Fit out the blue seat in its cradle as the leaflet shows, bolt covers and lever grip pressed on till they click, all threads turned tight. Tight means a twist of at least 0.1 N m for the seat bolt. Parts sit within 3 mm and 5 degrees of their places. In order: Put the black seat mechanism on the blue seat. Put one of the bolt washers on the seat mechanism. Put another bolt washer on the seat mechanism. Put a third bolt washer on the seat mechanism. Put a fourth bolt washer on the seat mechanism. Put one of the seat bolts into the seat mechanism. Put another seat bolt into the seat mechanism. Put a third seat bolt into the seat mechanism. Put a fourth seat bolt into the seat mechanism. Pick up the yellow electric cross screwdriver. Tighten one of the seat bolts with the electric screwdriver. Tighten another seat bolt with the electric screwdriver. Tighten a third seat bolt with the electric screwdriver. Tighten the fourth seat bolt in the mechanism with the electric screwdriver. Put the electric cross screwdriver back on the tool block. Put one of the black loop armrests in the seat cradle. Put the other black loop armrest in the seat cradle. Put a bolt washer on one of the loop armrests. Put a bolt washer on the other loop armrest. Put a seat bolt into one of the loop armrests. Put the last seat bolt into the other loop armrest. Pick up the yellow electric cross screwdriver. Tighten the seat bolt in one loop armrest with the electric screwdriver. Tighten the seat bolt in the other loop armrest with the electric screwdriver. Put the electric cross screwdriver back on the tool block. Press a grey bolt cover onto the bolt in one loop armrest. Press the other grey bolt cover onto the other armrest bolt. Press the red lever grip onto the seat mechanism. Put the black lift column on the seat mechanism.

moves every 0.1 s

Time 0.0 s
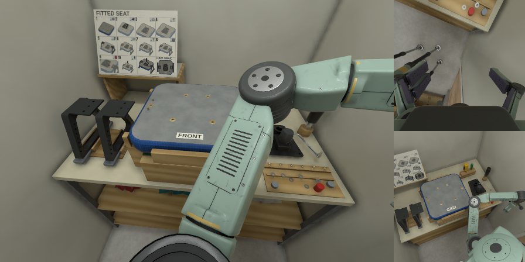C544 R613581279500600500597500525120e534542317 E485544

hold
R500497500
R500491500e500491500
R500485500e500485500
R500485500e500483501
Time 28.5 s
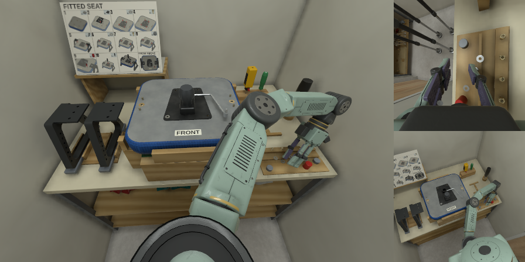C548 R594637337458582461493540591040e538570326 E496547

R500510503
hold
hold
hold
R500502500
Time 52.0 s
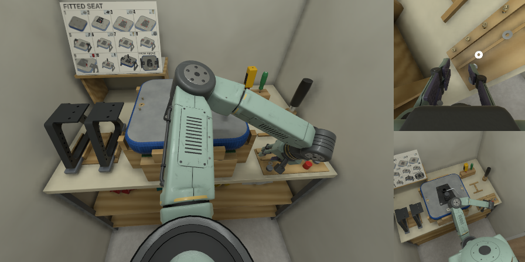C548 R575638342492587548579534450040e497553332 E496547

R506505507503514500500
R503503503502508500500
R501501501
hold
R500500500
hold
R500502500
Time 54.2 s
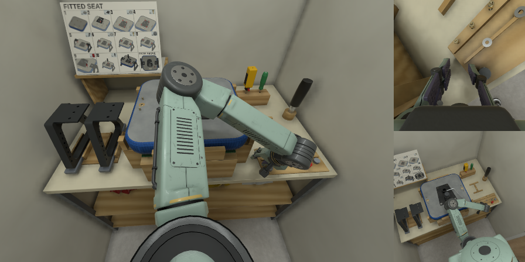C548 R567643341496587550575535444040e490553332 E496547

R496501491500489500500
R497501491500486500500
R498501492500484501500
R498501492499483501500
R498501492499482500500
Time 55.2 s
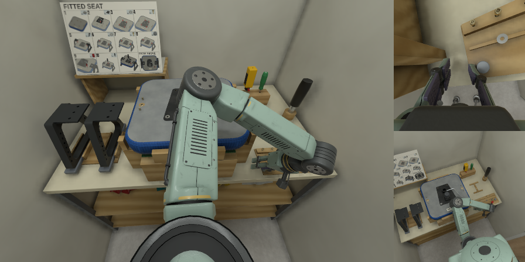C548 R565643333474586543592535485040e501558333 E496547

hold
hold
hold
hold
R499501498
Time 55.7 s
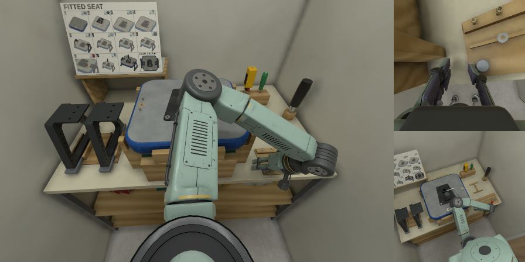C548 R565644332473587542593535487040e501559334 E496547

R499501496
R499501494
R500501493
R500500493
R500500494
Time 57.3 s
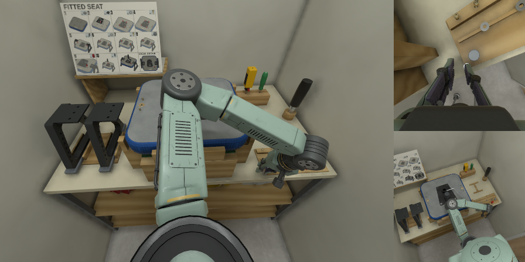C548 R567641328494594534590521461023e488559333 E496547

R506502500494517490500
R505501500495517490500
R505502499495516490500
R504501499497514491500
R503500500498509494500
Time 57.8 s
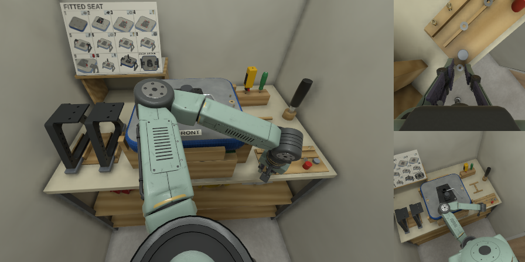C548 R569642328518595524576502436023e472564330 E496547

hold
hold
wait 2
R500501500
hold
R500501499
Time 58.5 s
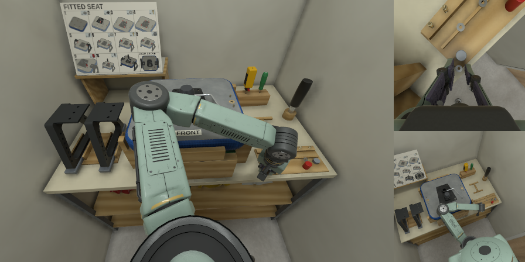C548 R570642328521595523574500433023e470565330 E496547

hold
hold
hold
R500505501
R500509501
R500511501
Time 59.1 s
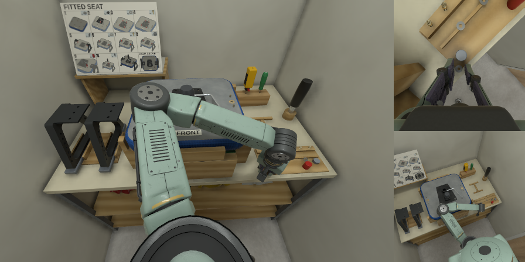C548 R570644328521595523574500433023e470566330 E496547

R500510500
R500507500
hold
hold
R501501500500500500492
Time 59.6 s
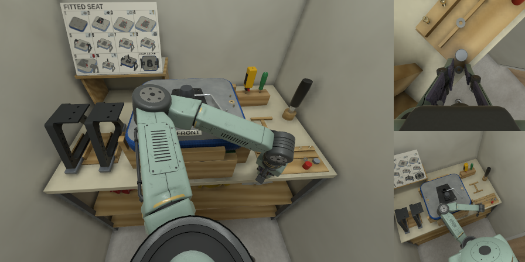C548 R570647328521595523574500433023e471567331 E496547

hold
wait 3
R500501501500500500497
hold
hold
R500494500
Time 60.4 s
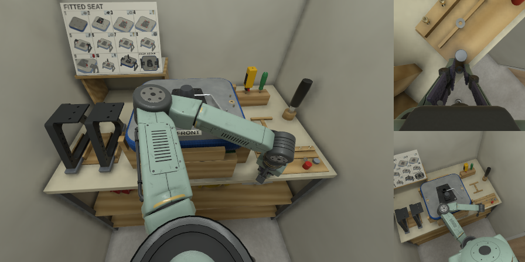C548 R570647328521595523574500433017e471567331 E496547

R500486501500499500500
R501473503499496500500e497491498
R502463506497492499500e498485496
R502453511496489499500e497480495
R499447514496487499500e497476493
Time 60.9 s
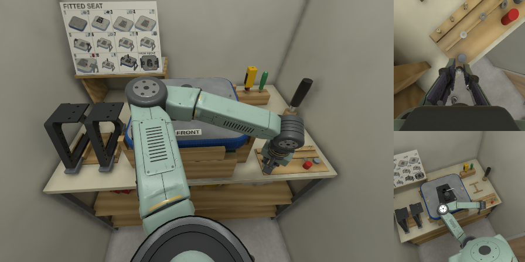C548 R570634330520596522579498439017e470560329 E496547

R496445517495486499500e495479493
R493445520495485499500
R490447522495485499500
R487450524496486499500
R482451527495486500500
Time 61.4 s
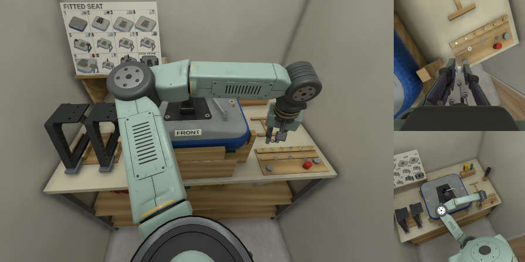C548 R566604341516597518593491463017e466550325 E496547

R479453529495485500500
R477457530496485500500e494499497
R474459532496485500500e495501498
R471464533496486500500e495497496
R467465535497485500500
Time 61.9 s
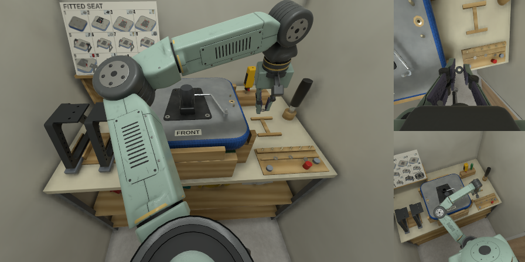C548 R554582356513598513599489489017e463546322 E496547

R465469535497485501500
R463473535496485501500
R460476536496485501500
R458481536497485501500
R456485536498485501500
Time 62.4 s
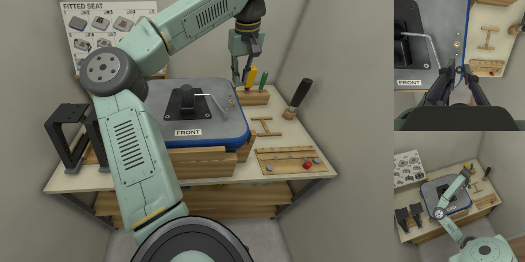C548 R534568374509599509598490516017e462541319 E496547

R455490535498485501500
R453495534497485501500
R452500533497486501500e500496498
R452507531497486502500e500498499
R450512529498485502500
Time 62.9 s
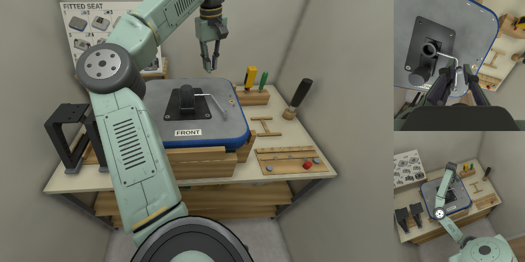C548 R510566391506600505591492541017e461540318 E496547

R451518526498485502500
R451523524498485502500
R454528520498485502500
R456532517498485502500
R460535513498486502500
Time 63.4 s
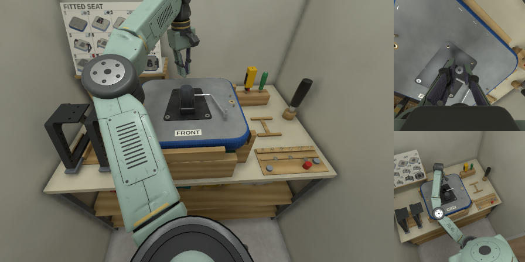C548 R486578403502600502577497564017e459546320 E496547

R465534510499488502500
R475526506499491502500
R484517503500494502500
R494508501500497501500
hold
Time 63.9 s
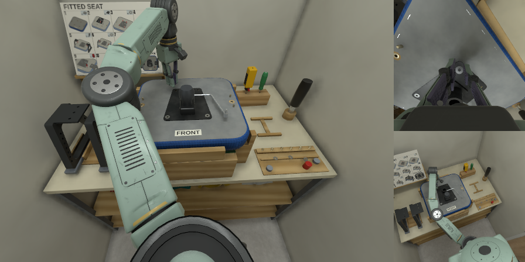C548 R474590406500600500567500574017e456551320 E496547

hold
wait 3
R500499500
hold
hold
hold
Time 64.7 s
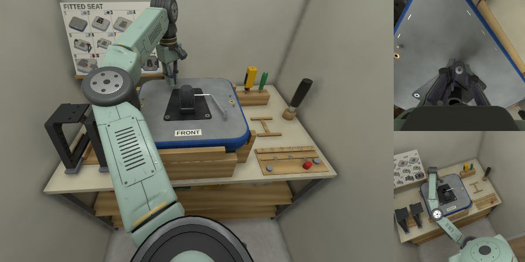C548 R474589406500600500567500575017e456551320 E496547

R501503499
R502507498
R503512497
R503514496
R502513497
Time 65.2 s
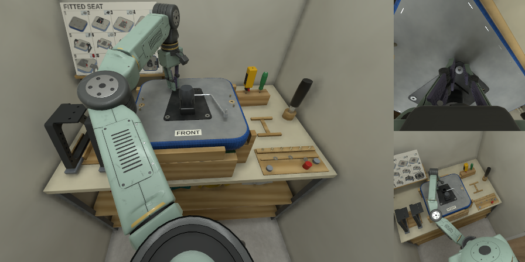C548 R475593405500600500567500575017e453553319 E496547

R501510499
hold
R500502500500501500507
hold
hold
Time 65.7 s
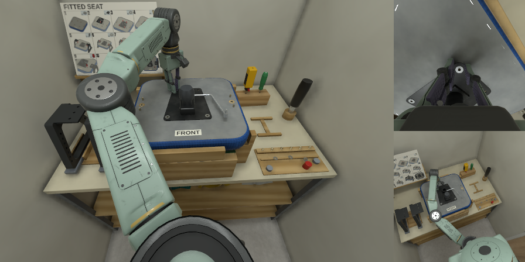C548 R476596404500600500567500574023e452554319 E496547

hold
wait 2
R500494500500499500536
R501486500499499500500
R506473501498495499500
R514465501497491499500
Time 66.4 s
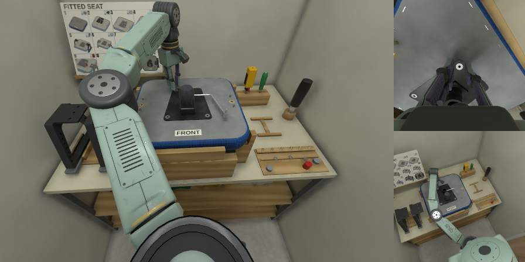C548 R476591404500600499565501576024e456551320 E496547

R527464497496487500500
R540469492495485500500
R549479487494485500500
R553488485494485500500
R554497483494485500500
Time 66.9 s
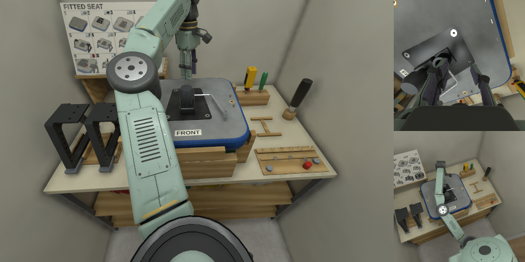C548 R497577400502600490544508589053e470545324 E496547

R554503482494485501500
R554508481494485501500
R554510480494485501500
R551512480494484501500
R552513480494484501500
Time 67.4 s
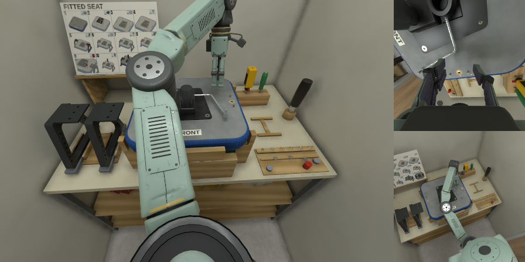C548 R524581390504598481518518597060e478546327 E496547

R551515480494485501500
R552517479494485502500
R550519479494485502500
R550519479493485502500
R549520480493485503500
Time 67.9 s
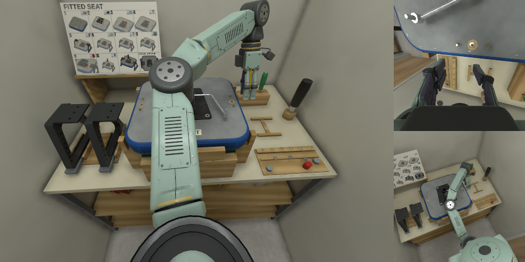C548 R550589379506596472491529595060e488551331 E496547

R548521480494486503500
R548522479494486503500
R547523478494485503500
R547524479494485504500
R546525479494486504500e530510502
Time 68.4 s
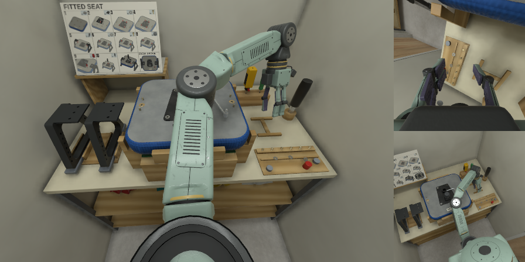C548 R572600369508593464468537587060e501557333 E496547

R546525478493486504500
R545526477493486505500
R545528477493486505500
R545529477494486505500
R543530478494486505500
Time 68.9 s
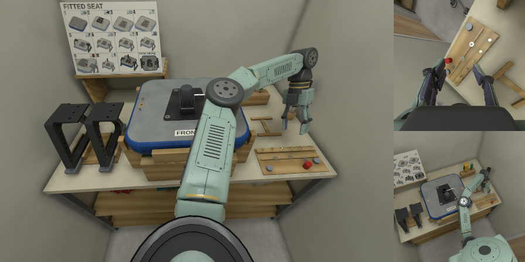C548 R596613358510589455444542571060e518565332 E496547

R542530477494487505500
R541532477493487506500
R540532477493487506500
R536531478494488506500
R532528480495489505500
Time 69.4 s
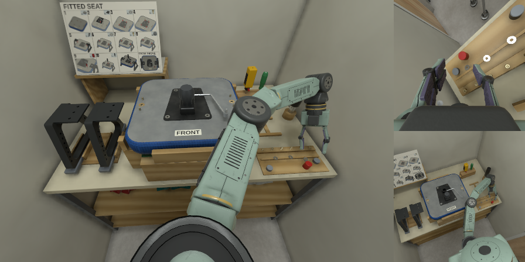C548 R619631345512584446424542549060e536575327 E496547

R523521485496492504500
R514514491497495503500
R506507496
R502502499500499500500
hold
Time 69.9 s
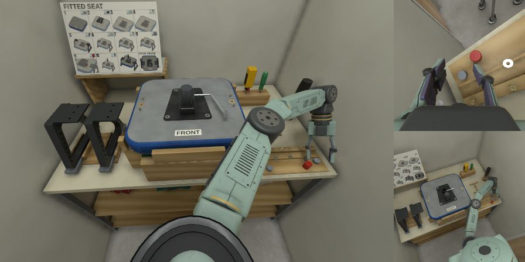C548 R625637340512582444418540541060e544580324 E496547

hold
R500495500
R499491500500501500480
R496489497502506500500
R493492494504511499500
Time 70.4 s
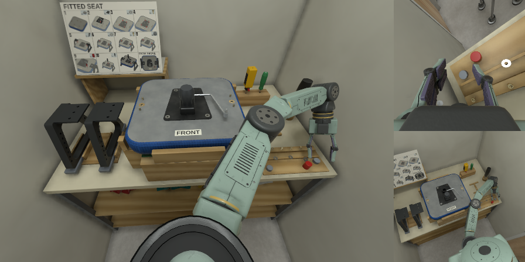C548 R625634340511582444419540543055e543578324 E496547

R490496492504515499500
R488500492504517499500
R488503491503518500500
R489504491503518500500
R489504491502518500500
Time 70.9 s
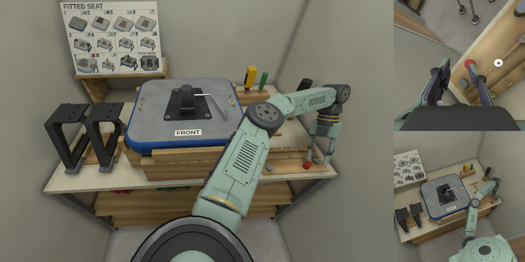C548 R620634336498586448434538565040e542576325 E496547

R489505491502518501500
R488506491501518501500
R489506492501517501500
R490505493500515501500
R492503494500513501500
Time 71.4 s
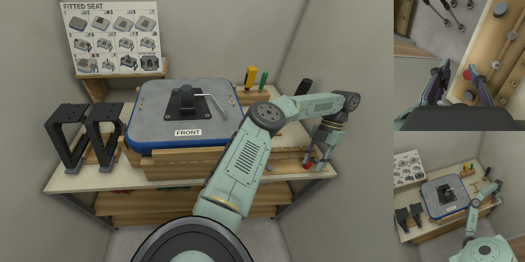C548 R614637332482587454457535583040e543576324 E496547

R495502496500508500500
hold
hold
hold
R500495500
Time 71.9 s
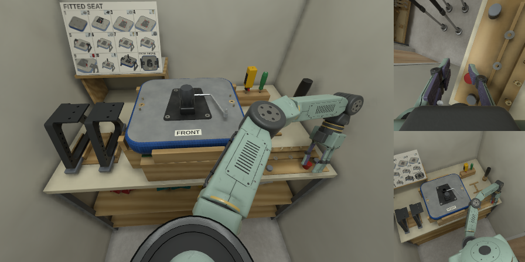C548 R612637330478587456465535587040e543575324 E496547

R500489500500499500540
R502485501500494500500
R504484502500487500500
R509489505500483499500
R513495508499482499500
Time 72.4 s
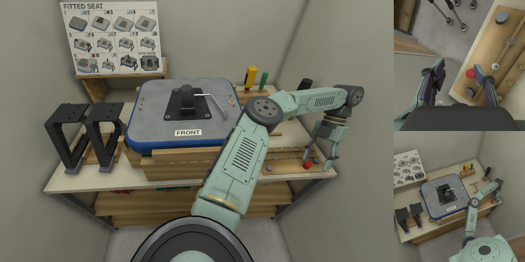C548 R614631331485587453453535581063e540573325 E496547

R516502510498482500500
R516506509498483500500
R516508508498483500500
R515509509498482500500
R514509510497482500500
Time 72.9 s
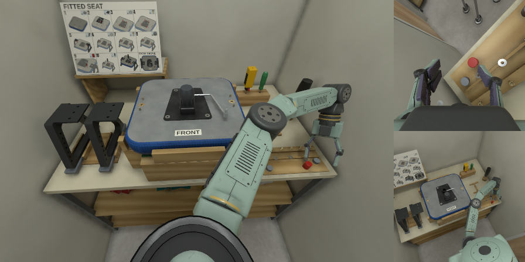C548 R622634336500585447430538561080e544576324 E496547

R514508509496483500500
R513507507496485500500
R510506506497488500500
R505504504
R502501501500498500500
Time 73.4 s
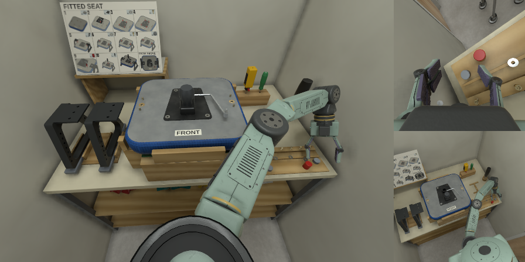C548 R628637340513582444418541541080e546581322 E496547

R501500500
hold
hold
R500495500
R499491499500501500480
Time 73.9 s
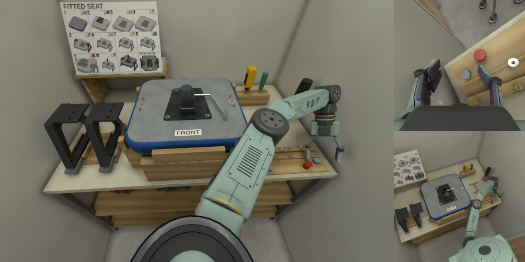C548 R628636340513582444418540541080e546580322 E496547

R497495499502505500500
R495503499505509500500
R494508498506512501500
R494508499505511501500
R496505499503507501500
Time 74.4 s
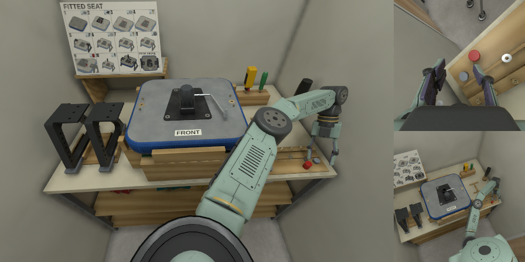C548 R626637339504586449425537555060e547579322 E496547

hold
hold
hold
R500495500
R501490501501499500464
R502488504506496499500
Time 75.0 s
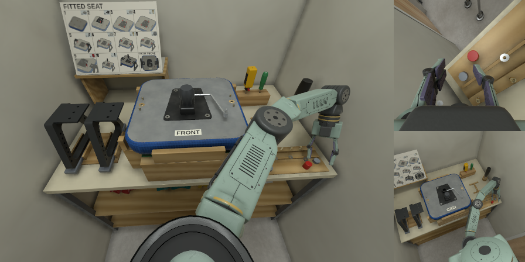C548 R625636339503587450426535557059e547577322 E496547

R504492508512491497500
R505497511515488496500e469476515
R506500512515488495500e473477511
R506502512515488495500e476482509
R506503513515487494500
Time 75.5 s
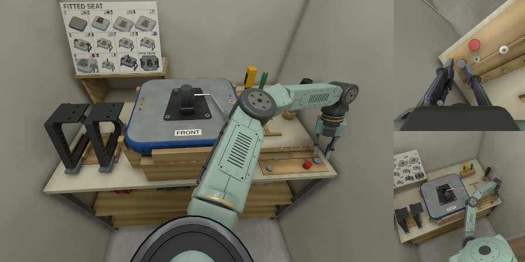C548 R628634344516595474418527550024e534568328 E496547

R506503513514487493500
R506504512514487493500
R506504512514487492500
R505504512514487491500
R505504512513488491500
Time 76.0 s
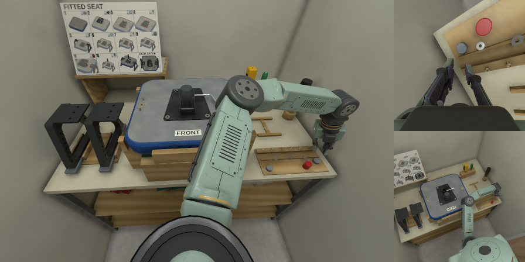C548 R631637351531595504411528536024e525560330 E496547

R506504512512488491500
R506504511511489490500
R505502509510490491500
R502501506506494494500
R501500502
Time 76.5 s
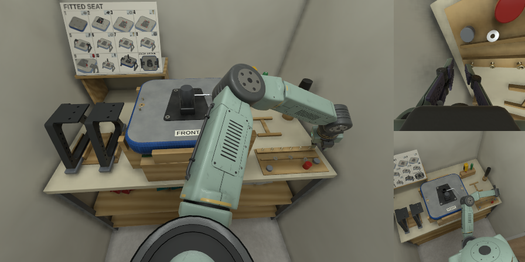C548 R633638355542587527410535526024e524553328 E496547

hold
hold
R500495500
R500489500
R500482500
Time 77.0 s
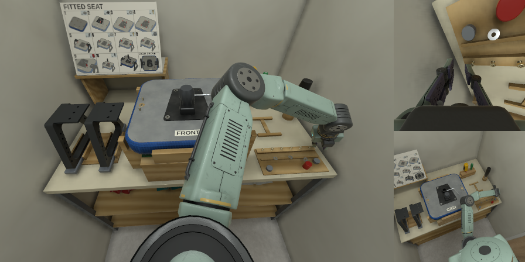C548 R633637356542587527410536526024e523552328 E496547

R500479500e495494499
R500476500e493498501
R500474500e493498501
R500473500e495493499
R500473500500500500540e496494499
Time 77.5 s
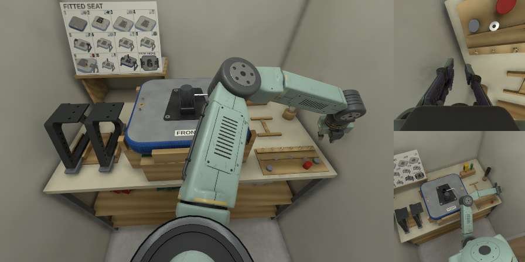C548 R633625355542587527410536526024e520549328 E496547

R500474499500500500540e496496500
R499479497498501501540e497502502
R498491491493504504540e500509503
R496503486488507507540
R495512484485509508533
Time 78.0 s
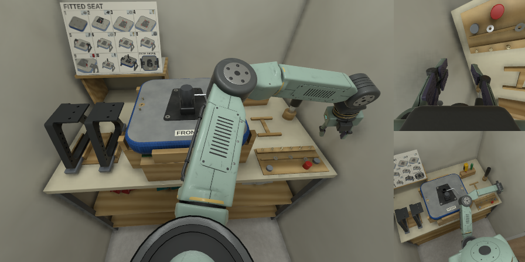C548 R632616353540589520410534527052e519551329 E496547

R495514485485510507500
R496516486485510506500
R496518488484510506500
R497518489484510505500
R497518489484510505500
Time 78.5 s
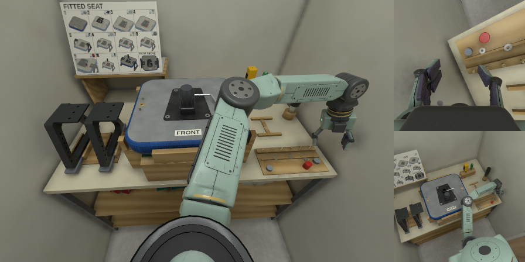C548 R630624346529595485412532535080e525563330 E496547

R497518490484510505500
R497518491484509504500
R497519491484509503500
R497519491484509503500
R498516492486508502500
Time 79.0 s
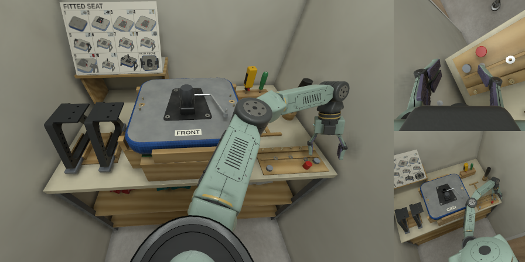C548 R628633341519589458416537539080e537577327 E496547

R499513494488506502500
R499507497493504501500
hold
hold
hold
